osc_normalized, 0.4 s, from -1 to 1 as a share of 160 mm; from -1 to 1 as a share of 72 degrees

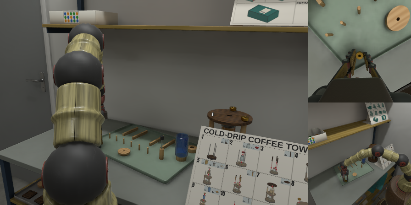R 692 249 849, 0 0 -100, -85 -52 -1, 27. Base. Camera -361 -225 1397, 94 17 -28, 19 -98 2

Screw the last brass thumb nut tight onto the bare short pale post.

[-0.001, 0.000, 0.070, -0.001, 0.001, 0.000, 0.72, 0.000, 0.000, 0.000]
